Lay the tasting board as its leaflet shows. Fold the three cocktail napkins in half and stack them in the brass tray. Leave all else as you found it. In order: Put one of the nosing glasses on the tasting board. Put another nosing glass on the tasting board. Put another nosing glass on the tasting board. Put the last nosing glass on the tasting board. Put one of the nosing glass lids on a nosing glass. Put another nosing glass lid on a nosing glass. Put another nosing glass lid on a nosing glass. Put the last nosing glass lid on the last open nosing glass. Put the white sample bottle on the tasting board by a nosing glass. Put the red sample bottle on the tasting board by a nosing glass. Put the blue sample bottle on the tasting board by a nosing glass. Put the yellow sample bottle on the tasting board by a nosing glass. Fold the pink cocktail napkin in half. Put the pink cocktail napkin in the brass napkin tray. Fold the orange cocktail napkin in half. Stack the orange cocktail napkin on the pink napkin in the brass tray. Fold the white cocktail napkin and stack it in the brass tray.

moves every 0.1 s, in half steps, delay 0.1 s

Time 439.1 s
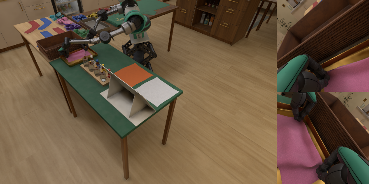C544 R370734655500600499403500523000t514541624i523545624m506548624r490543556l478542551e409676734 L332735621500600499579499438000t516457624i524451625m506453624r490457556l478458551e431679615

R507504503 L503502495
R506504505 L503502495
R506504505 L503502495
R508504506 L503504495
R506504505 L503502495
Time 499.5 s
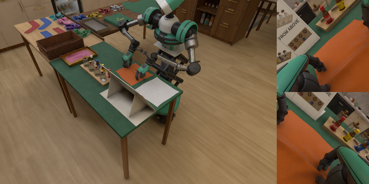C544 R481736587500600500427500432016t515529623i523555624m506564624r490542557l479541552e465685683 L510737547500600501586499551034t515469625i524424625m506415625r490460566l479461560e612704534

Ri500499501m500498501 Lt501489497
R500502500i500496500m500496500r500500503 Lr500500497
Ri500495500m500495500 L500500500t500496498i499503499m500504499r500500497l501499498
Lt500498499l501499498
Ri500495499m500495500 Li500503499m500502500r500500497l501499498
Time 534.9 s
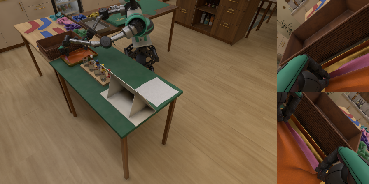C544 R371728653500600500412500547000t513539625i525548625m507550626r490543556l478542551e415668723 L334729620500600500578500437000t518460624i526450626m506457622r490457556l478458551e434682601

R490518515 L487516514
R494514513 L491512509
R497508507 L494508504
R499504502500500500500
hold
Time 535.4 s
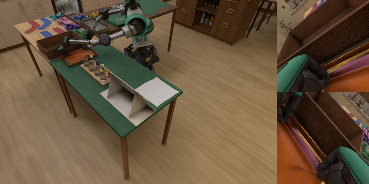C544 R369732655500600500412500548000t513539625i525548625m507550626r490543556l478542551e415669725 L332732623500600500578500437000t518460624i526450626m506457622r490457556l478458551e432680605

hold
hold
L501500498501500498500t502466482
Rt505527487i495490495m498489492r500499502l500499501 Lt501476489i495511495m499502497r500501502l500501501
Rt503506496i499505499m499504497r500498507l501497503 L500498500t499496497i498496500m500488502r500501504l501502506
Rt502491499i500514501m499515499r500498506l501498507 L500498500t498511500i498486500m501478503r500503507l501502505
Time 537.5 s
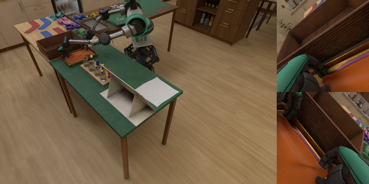C544 R370732655500600500412500547023t515528624i523566626m506566625r490541565l479539560e415670725 L332733622501600500578500437024t515473624i524434625m506434625r490460566l479461559e431679606

hold
R500500500
hold
Rt500496500i500504500m500503500 Lt500504500i500496500m500496500
R503498499t500495500i500505500m500505500 L503500499t500505500i500495500m500495500
R505498498 L504500497
Rm500505500 L504500495
R503500499 L504500495m501497500
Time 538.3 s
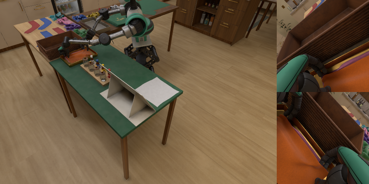C544 R370732655500600500412500547032t515523624i523570626m506570625r490541565l479539560e415670724 L332733622501600500578500437032t515477624i524429625m506430625r490460566l479461559e432680605

R504500497 L504500497
R505500498 L504500497m501500500
Lm500501500
Rm500499500
L502498501
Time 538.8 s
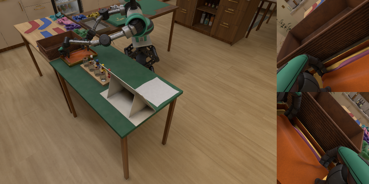C544 R371732655500600500412500547033t515523624i523570626m506572625r490541565l479539560e415670724 L333733621501600500578500437033t515477624i524429625m507429625r490460566l479461559e433681604

hold
hold
hold
R500494500 L500496500499500502500
R497488501 L501490503
R496478503 L500478504
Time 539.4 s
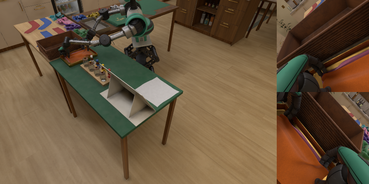C544 R371732655500600500412500547033t515523624i523570626m506571625r490541565l479539560e415669724 L333732621500600500578500437033t515477624i524429625m507429625r490460566l479461559e433682603

R496468505500498500500 L498468504
R498456504500496500500 L499454502499498502500
R502446501500492500500 L504446500500496500500
R512440494500490500500e495468511 L514440494500494500500
R521438488500486500500e496466509 L526438488
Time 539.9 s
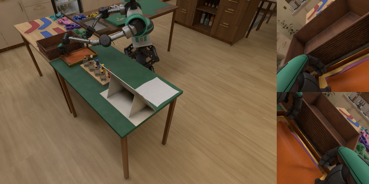C544 R370721655500600500410500544033t515523624i523570626m506571625r490541565l479539560e414664727 L333722622500600500579500438033t515477624i524429625m507429625r490460566l479461559e434681599

R528442487500482500500e498470514 L536444484500494500500
R530446492500478500500e499474521 L540446486500492500500
R530456501500476500500 L545458490501490498500e529510454
R531466510500472500500 L548466497501486498500
R528474520500472500500 L553476501499484497500
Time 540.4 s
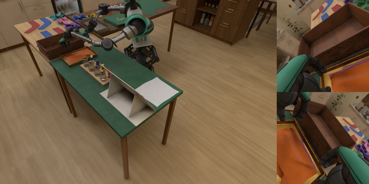C544 R378708654499600500404499527033t515523624i523570626m506571625r490541565l479539560e414658733 L342709619499600500583501444033t515477624i524429625m507429625r490460566l479461559e441685588

R526480528500472500500 L557480505500482500500
R526484537500472500500 L564488511500480500500
R526490543500474500500 L566494516500478500500
R524496547500476500500 L567496521501478498500
R523498549501478498500 L567496523501478498500
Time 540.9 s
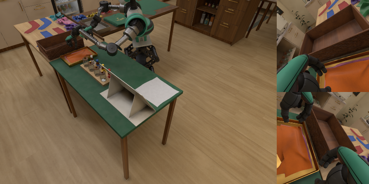C544 R384704662499600500400499503033t515523624i523570626m506571625r490541565l479539560e416657749 L357705622499600500591501460033t515477624i524429625m507429625r490460566l479461559e452691579

R521498548501480498500e520494565 L567498523501480498500
R518498546500482500500 L566500525501480498500
R517498544500486500500 L567500526501482498500
R517500544501486498500 L567500528499482497500
R516498541501488498500 L565498527498484499500
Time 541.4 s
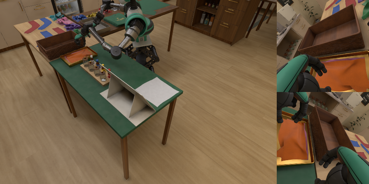C544 R390704675499600500401499486033t515523624i523570626m506571625r490541565l479539560e421656765 L376705629499600500598501478033t515477624i524429625m507429625r490460566l479461559e459695574

R516500541500490500500 L564500529498484499500
R515500538500492500500 L564500529501484498500
R514498536500492500500 L563500530501484498500
R513498533 L559500530500486500500
R513500528500496500500 L553500528500488500500e499506502
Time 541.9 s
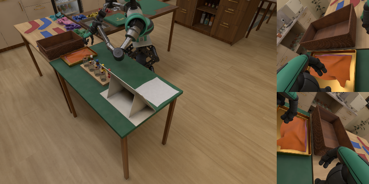C544 R393704685499600500402499479033t515523624i523570626m506571625r490541565l479539560e428657776 L392705636499600500600501492033t515477624i524429625m507429625r490460566l479461559e463697574

R509500522e517494524 L544500523501490498500e496504503
R507500517 L533500518499492497500
R504498511 L523498513
R503500508 L514498509500498500500
L507500503
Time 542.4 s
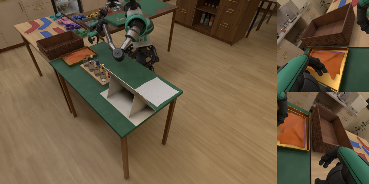C544 R395704689499600500403499478033t515523624i523570626m506571625r490541565l479539560e431656780 L400705640499600500600501498033t515477624i524429625m507429625r490460566l479461559e462698575

hold
hold
hold
B498502503
B492507512
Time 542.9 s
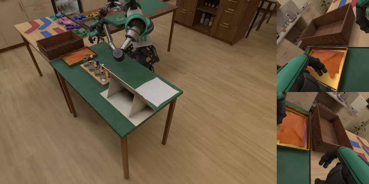C544 R395704689500600500403500478033t515523624i523570626m506571625r490541565l479539560e431656780 L400705641499600500600501498033t515477624i524429625m507429625r490460566l479461559e463699575

B483514524
B473522536
B466527546
B461531553
B460532556
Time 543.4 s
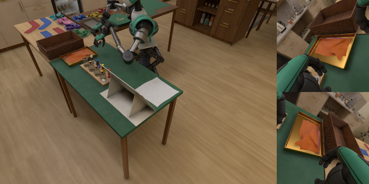C544 R413704661500600500407500463033t515523624i523570626m506571625r490541565l479539560e433656760 L425705614499600500599501513033t515477624i524429625m507429625r490460566l479461559e492699561

B460531555
B464528550
B470524542
R498500504 B478518531
B487511518
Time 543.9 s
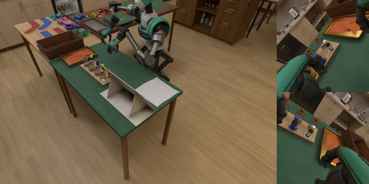C544 R434704638499600500414499450033t515523624i523570626m506571625r490541565l479539560e440656737 L453705593499600500596501528033t515477624i524429625m507429625r490460566l479461559e530699550

B495506507
B499506502
B498511504
B496518507
B494524509
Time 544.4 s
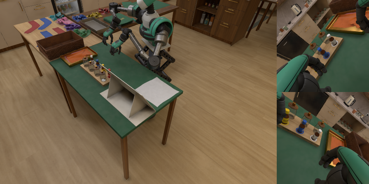C544 R436705633500600500414500448033t515523624i523570626m506571625r490541565l479539560e442656730 L456705589500600500596500530033t515477624i524429625m507429625r490460566l479461559e536699545

B493530511
B492535514
B490540516
B489544518
B488549519
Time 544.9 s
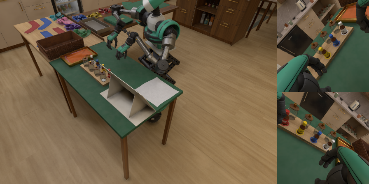C544 R450704613500600500417500444033t515523624i523570626m506571625r490541565l479539560e451656710 L472705570500600500594500534033t515477624i524429625m507429625r490460566l479461559e554699530

B487552521
B486555522
B486557523
B486559523
B485559523
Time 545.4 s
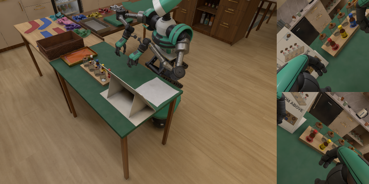C544 R472704583500600500422500438033t515523624i523570626m506571625r490541565l479539560e465656680 L498705542499600500591501542033t515477624i524429625m507429625r490460566l479461559e583699509

B485559523
B485558523
B486557523
B487555522
B488552521
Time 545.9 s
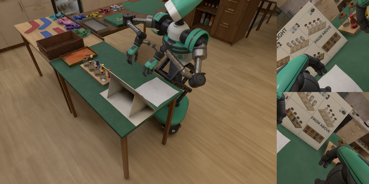C544 R498704554500600500427500432033t515523624i523570626m506571625r490541565l479539560e483656651 L527705515499600500587501549033t515477624i524429625m507429625r490460566l479461559e614699489

B488548519
B489544518
B490539516
B492534514
B493529511
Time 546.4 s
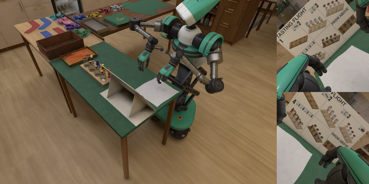C544 R519704534499600500431500427033t515523624i523570626m506571625r490541565l479539560e498656630 L550705497499600500584501554033t515477624i524429625m507429625r490460566l479461559e638699477

B495524509
B496517507
B497510504
hold
hold
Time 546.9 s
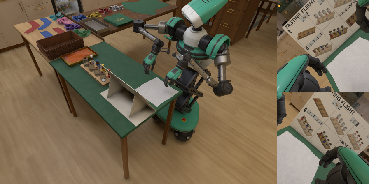C544 R526704527499600500433500426033t515523624i523570626m506571625r490541565l479539560e503656622 L558705491499600500583501556033t515477624i524429625m507429625r490460566l479461559e647699472

hold
hold
hold
hold
hold
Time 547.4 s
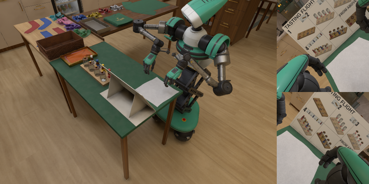C544 R526704527500600500433500426033t515523624i523570626m506571625r490541565l479539560e503656623 L558705491499600500583501556033t515477624i524429625m507429625r490460566l479461559e647699473

hold
R500502500t500497500i500503500m500503500 L500502500t500504500i500496500m500496500
R500506500t500491500i500509500m500508500 L498506499t500509500i500491500m500491500
R498514499t500486500i500514500m500514500 L498514499t500514500i500486500m500486500
R496522500499500502500i500512500 L496522498499500502500
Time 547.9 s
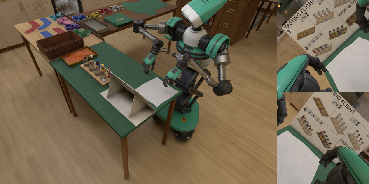C544 R526706527500600500433500426048t515515625i523579626m506579625r490541565l479539560e503657623 L558706491499600500583501556050t515485624i524421625m507420625r490460566l479461559e647699473

R494530499 L495532497
R495536497497500501500 L492538498499500502500
R495544497497500501500 L490542497499500502500
R494548499496500503500 L491546496498500504500
R494548499 L489548495
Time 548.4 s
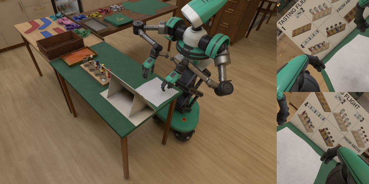C544 R524715527498600498433497426062t515509624i524586626m506585625r490541565l479539560e503662623 L556716490498600499583503556062t515492624i524414625m507414625r490460566l479461559e651702475

R492548498498500504500 L491548496498500504500
R492548498496500503500e503516499 L491550496
R494548499e503516499 L491548496498500504500
R496544500e503518499 L494546499
R498542499e502518496 L498542499
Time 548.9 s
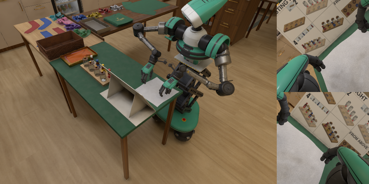C544 R522728526497600496433495426062t515509624i524586626m506585625r490541565l479539560e504667623 L553729489496600497583505555062t515492624i524414625m507414625r490460566l479461559e655705477

R498534499499500502500e500512496 L498534499
R500526500 L498526499
R500518500 L500518500
R500510500 L500510500
L500504500
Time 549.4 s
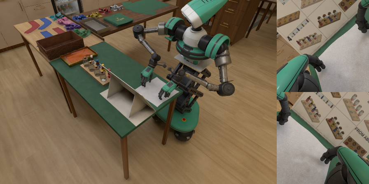C544 R522734526496600496433495426062t515509624i524586626m506585625r490541565l479539560e504669622 L553735489495600497583505555062t515492624i524414625m507414625r490460566l479461559e657706479

hold
R500500500 L500500500
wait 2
R500502500 L500500500
R500504500 L500502500
R500504500 L500504500
R500504500
